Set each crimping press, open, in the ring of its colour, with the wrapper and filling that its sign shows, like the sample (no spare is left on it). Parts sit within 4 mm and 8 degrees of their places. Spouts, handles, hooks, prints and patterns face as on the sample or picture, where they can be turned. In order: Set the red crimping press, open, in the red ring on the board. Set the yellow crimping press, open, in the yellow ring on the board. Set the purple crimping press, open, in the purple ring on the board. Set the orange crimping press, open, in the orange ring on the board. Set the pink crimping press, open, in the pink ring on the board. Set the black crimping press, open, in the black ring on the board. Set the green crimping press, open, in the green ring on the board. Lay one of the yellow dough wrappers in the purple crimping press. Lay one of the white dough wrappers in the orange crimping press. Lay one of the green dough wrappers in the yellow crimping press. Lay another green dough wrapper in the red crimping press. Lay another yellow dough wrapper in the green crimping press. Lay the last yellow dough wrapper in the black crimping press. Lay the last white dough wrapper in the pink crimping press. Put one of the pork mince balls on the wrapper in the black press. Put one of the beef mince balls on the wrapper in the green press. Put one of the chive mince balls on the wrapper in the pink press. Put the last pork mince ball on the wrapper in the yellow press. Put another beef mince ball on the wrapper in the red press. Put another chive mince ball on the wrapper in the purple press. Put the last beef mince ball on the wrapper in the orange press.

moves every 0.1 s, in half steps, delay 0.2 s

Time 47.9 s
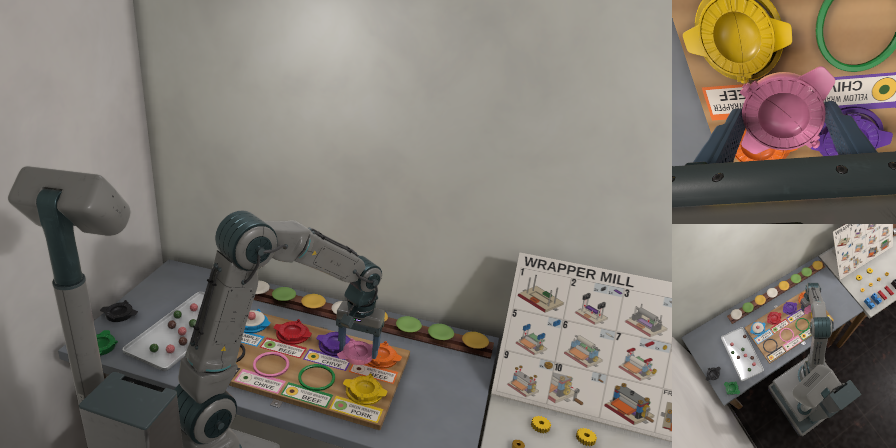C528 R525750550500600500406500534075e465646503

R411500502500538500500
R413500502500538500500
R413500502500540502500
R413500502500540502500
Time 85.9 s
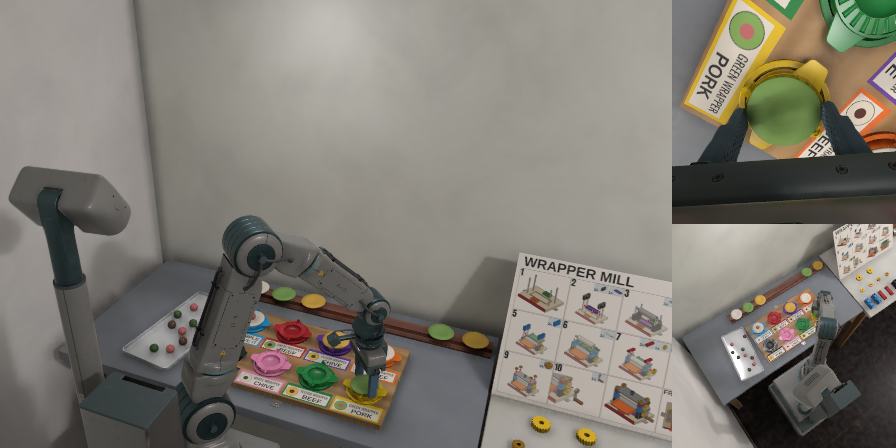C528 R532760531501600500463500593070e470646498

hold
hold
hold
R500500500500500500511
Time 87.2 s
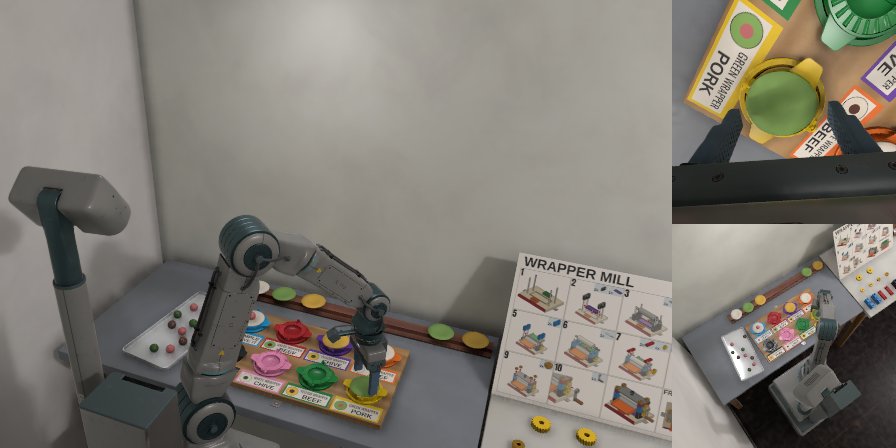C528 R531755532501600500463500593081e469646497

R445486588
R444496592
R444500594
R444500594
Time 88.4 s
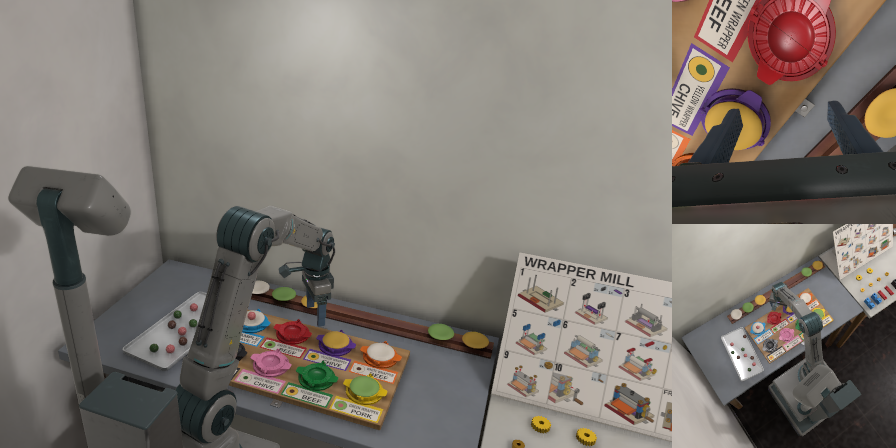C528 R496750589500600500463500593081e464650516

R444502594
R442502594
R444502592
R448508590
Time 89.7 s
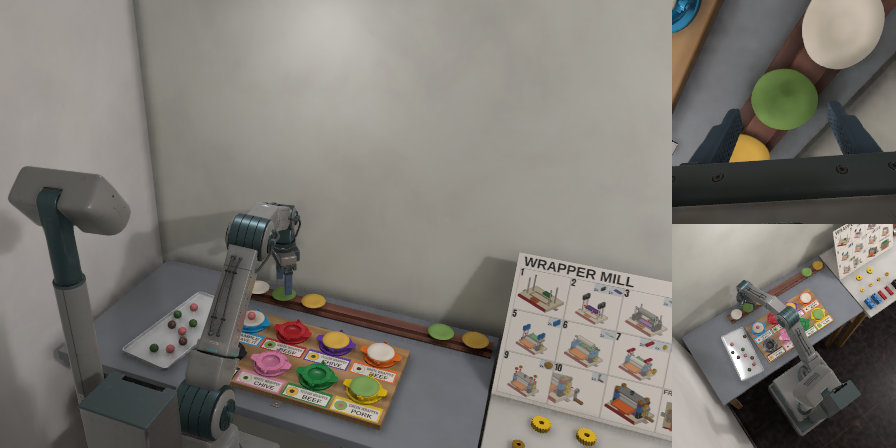C528 R471756630500600500463500593081e461668547

R500510500
R500520500
R500528500
R502530500
R502526500
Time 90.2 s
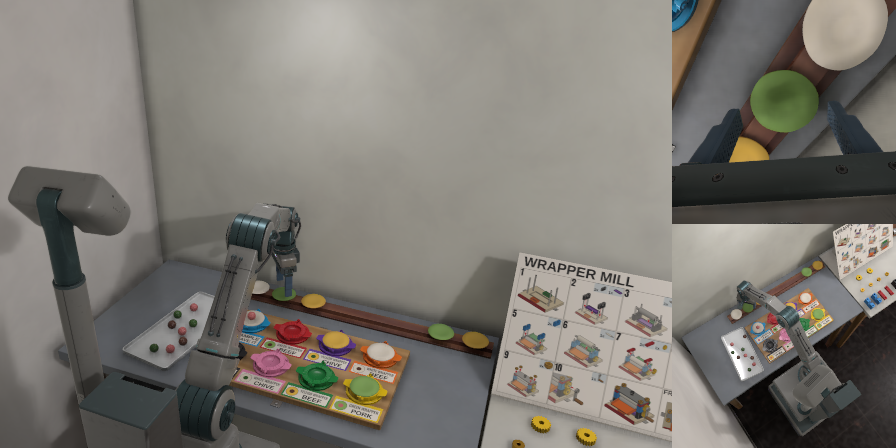C528 R471758630500600500463500593081e462669547

R500518500
R500510500
hold
hold
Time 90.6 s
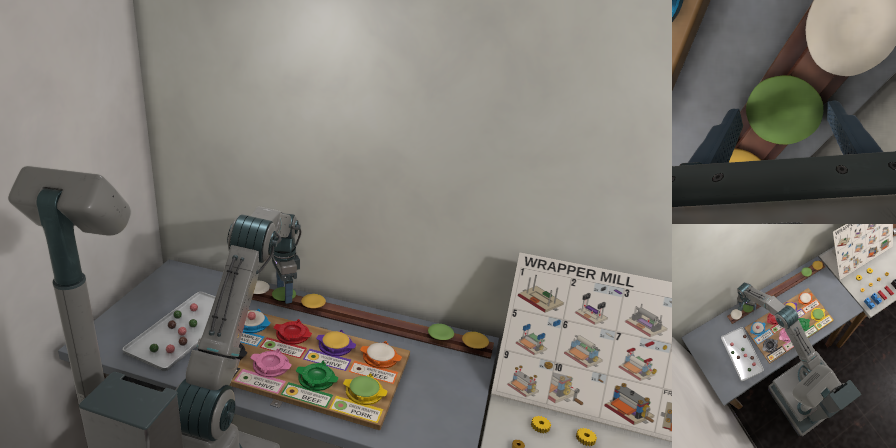C528 R471763630500600500463500593081e462671549

R500498500500500500488
hold
hold
hold
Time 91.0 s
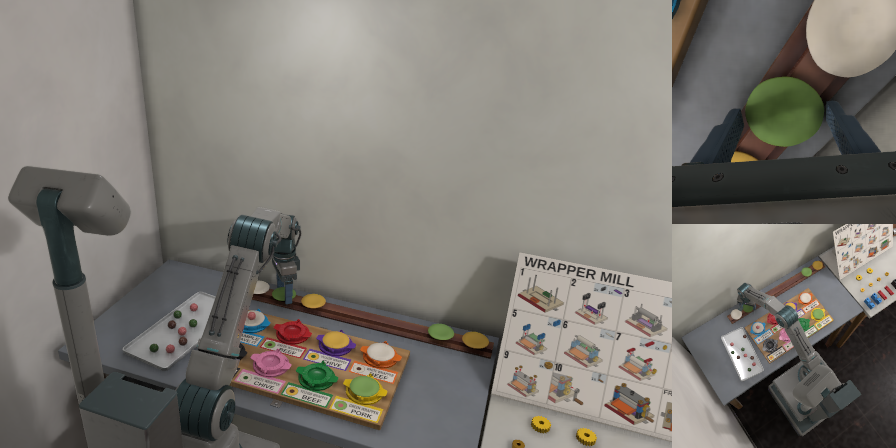C528 R471764630500600500463500593079e462671549

R500500500
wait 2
R500482500
R501460494
R507442470
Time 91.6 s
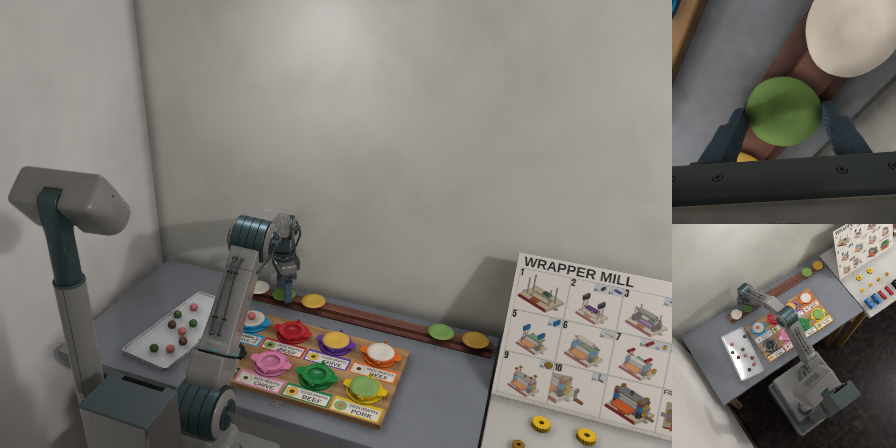C528 R471763630500600500463500593070e462671549

R515438441
R520454414
R522476397
R525492391
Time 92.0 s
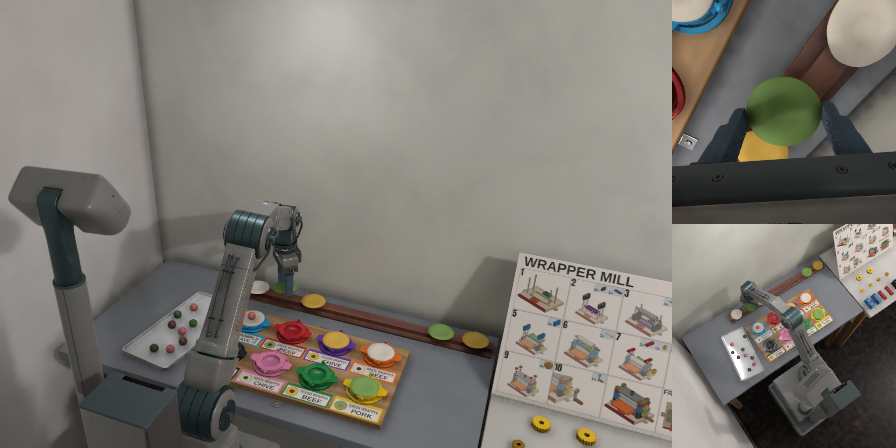C528 R473753624500600500463500593070e461664542

R527500390
R525508391
R524516397
R518532424
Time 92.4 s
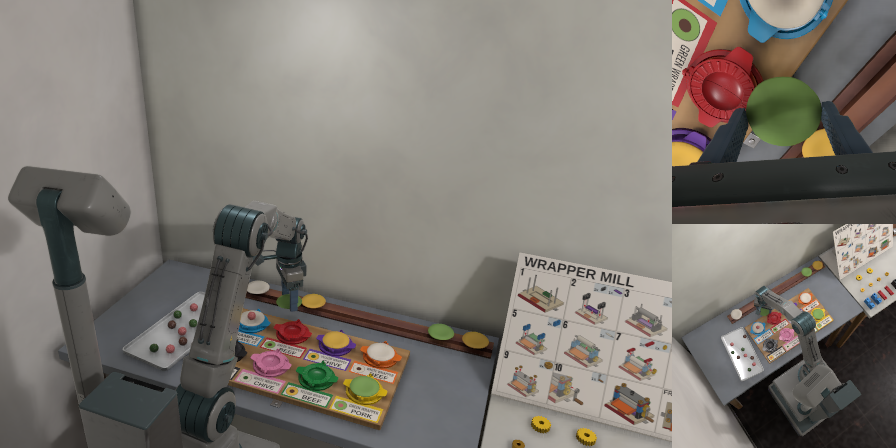C528 R479750598500600501463499593070e460652524

R511546454
R505542481
R501528494
hold
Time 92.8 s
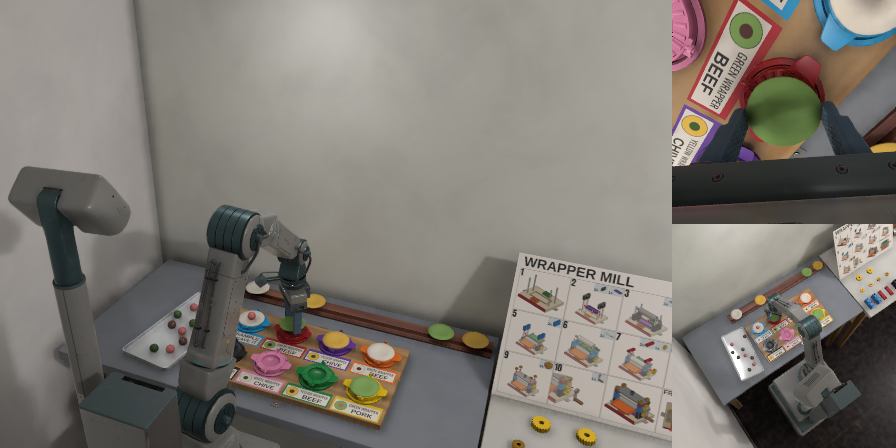C528 R482758584500600500463500593070e459648515

hold
hold
R500500500
R500500502500500500511
hold
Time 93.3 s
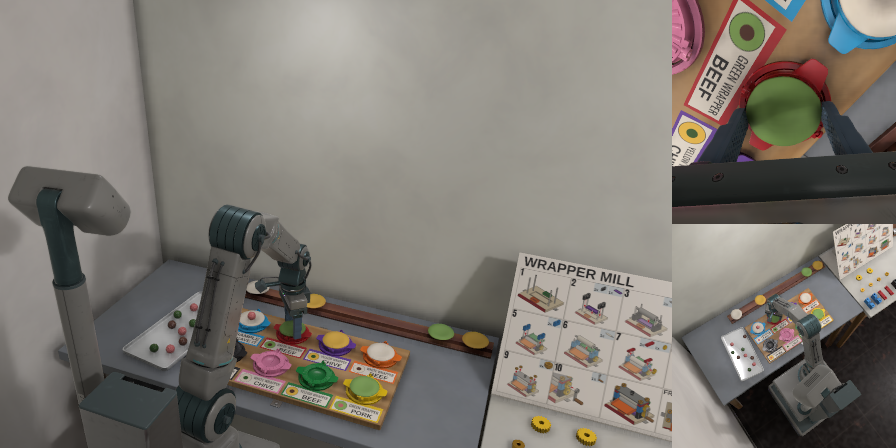C528 R482760584500600500463500593070e460649516

R500500500
hold
R500498500
R500482500
R506466499
R535456500500502498500
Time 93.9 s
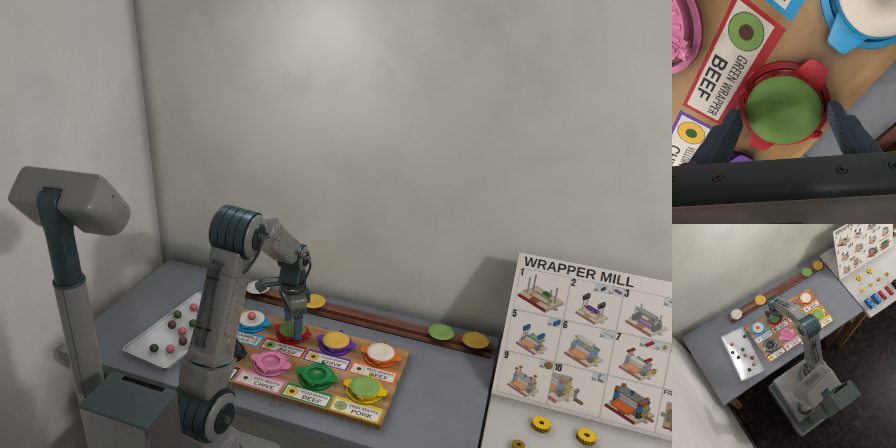C528 R482760584500600500463500593081e460649517

R567456501502504498500
R591470501503508493500
R603486499504514489500
R608496501504518485500
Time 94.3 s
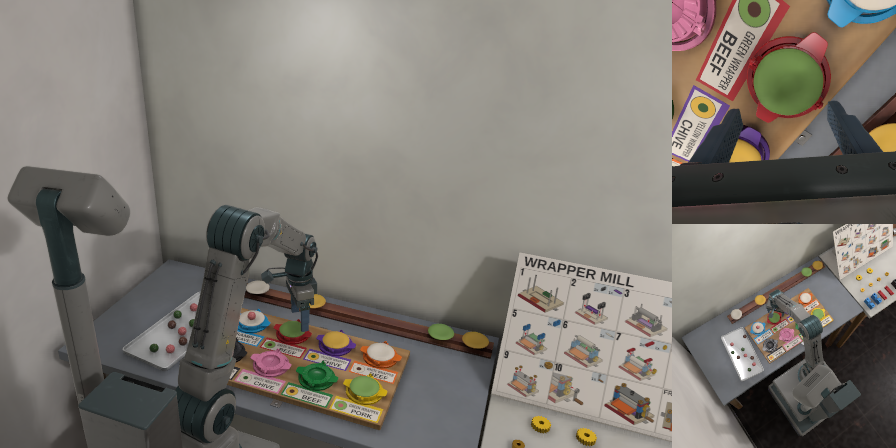C528 R489752584501600501464500593081e460648514

R612500502503518483500e532512513
R611500500505520481500
R611500500505520481500
R609498500503520481500
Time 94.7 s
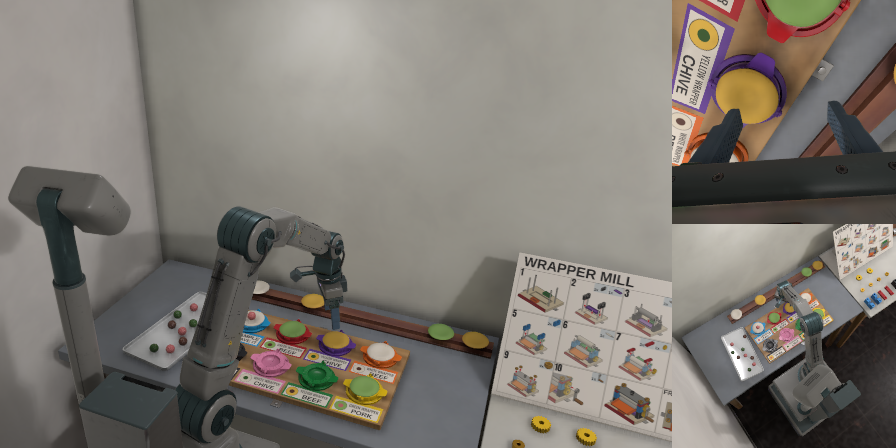C528 R509750584510600503474500597081e466650516

R609498500501520482500
R611500500501520482500
R611500498503520481500
R611498498501520480500
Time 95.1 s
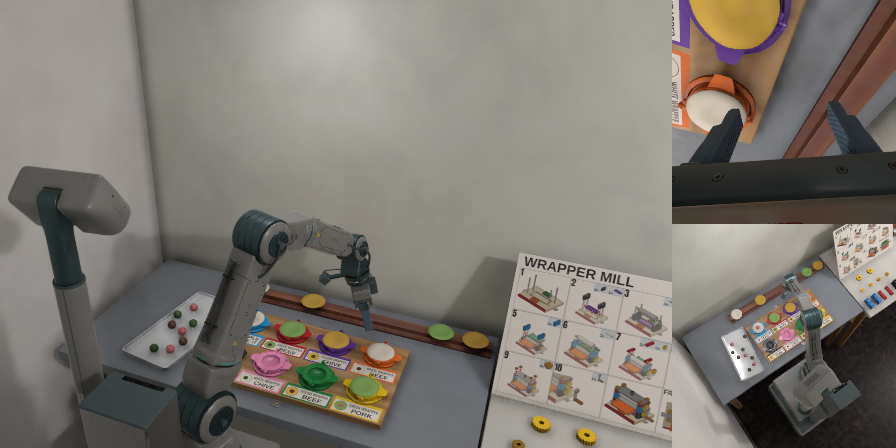C528 R536750585525597502490500600081e473654521

R609498498499520480500
R608498501499518480500
R609498498499520482500
R611498496499520482500
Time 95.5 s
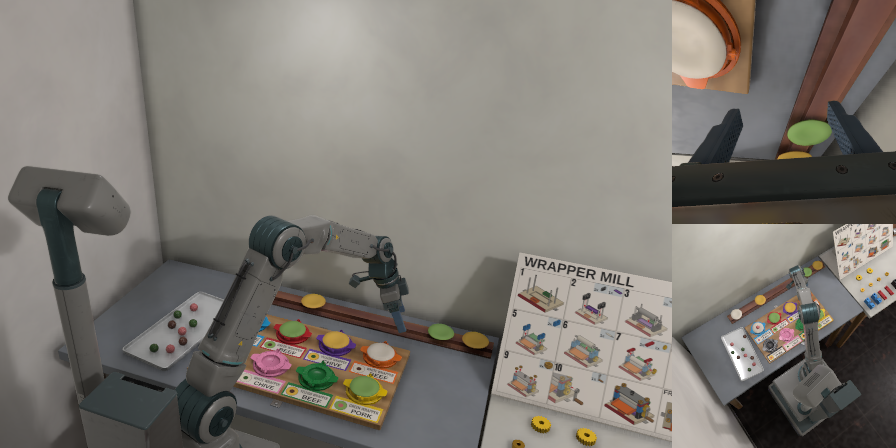C528 R557749584536593499503500600081e480661528

R609498497497520480500
R609498497497518480500
R607500497497518482500
R605508497496514487500
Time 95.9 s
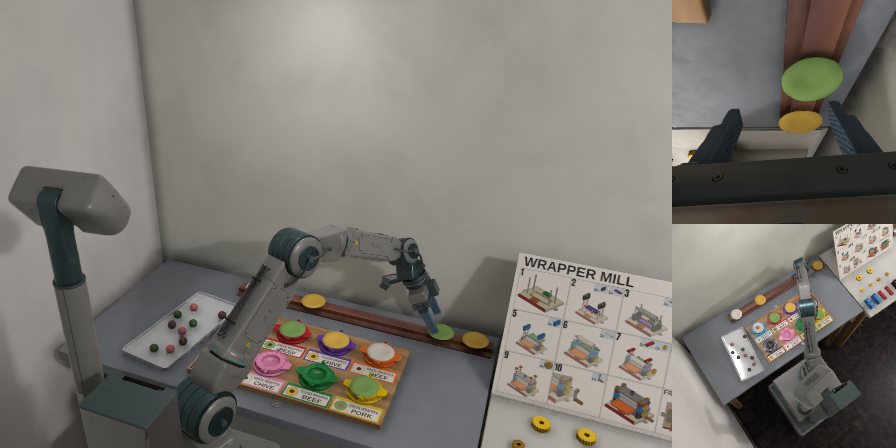C528 R583749584549587490520500598081e489673537

R593516499496510490500
R565524500
R536526500
R514516500502500498500
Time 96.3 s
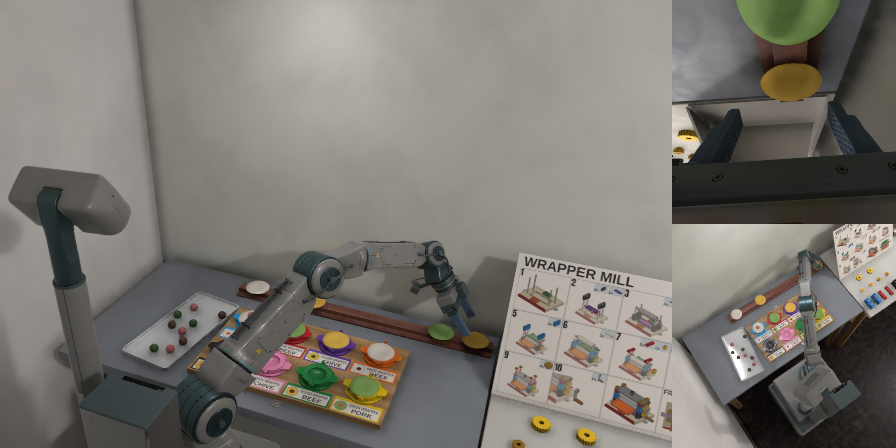C528 R603750584555582483530500595081e502691542

R502506502
hold
hold
R502510500
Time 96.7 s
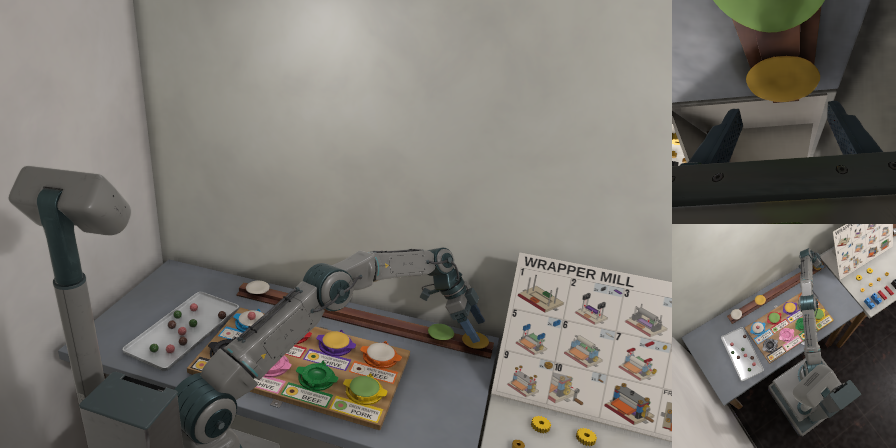C528 R610754584556581482531499595081e506697543

R502520500
R502530500
R500530502
R500526502
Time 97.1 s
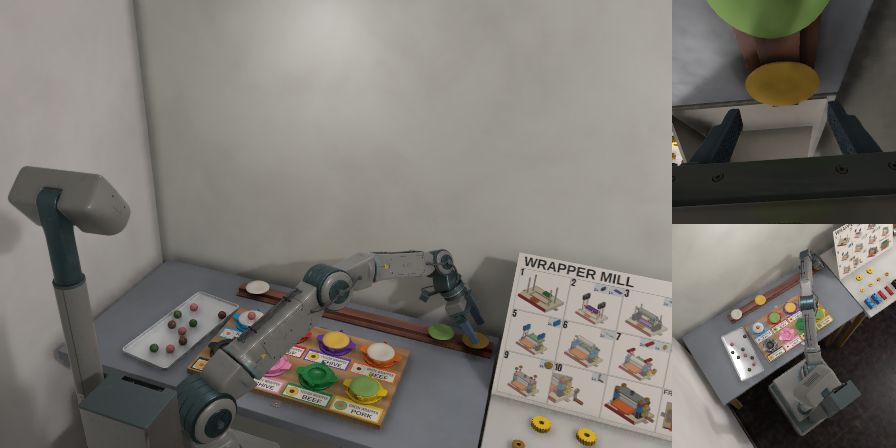C528 R610756584556581482531499595081e506698543

R500518500
hold
hold
R500500500
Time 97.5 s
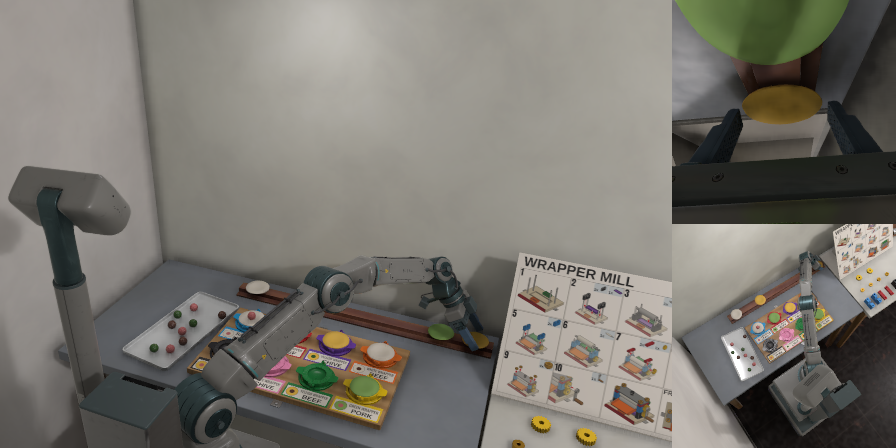C528 R610762584556581482531499595081e507700544

R500500500500500500489
hold
hold
hold
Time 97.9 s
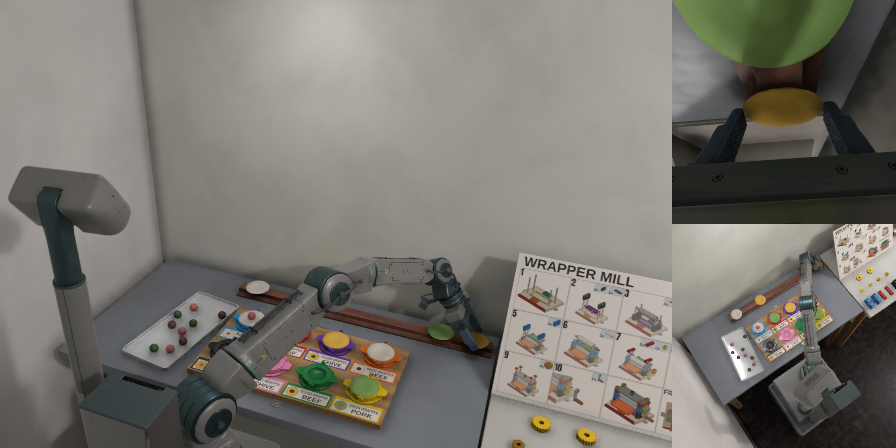C528 R610762584556581482531499595073e507700544

hold
hold
R500482500
R496462499
R474444490500502500500
